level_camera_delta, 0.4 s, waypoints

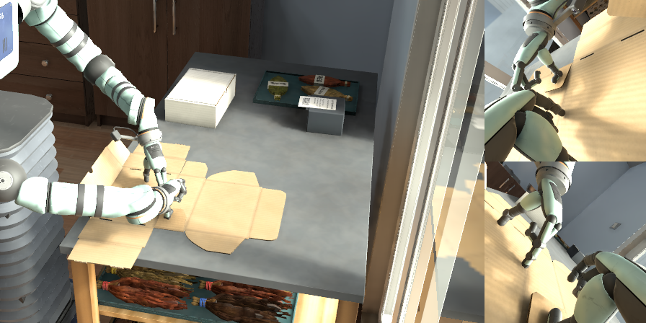R -119 959 1379, 24 87 44, 41 -50 77, 27, tips 14 12 90, 13 67 91, 5 37 62. L -182 969 1466, 0 100 -2, -55 2 83, 55, tips 16 8 102, 13 -83 105, 5 -36 63. Base. Camera 982, 2 51 86, 100 -4 0

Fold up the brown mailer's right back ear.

R489437491493502504501t499500500i500500500m501500500 L499495502502500501486t497488498i499513489m500500500
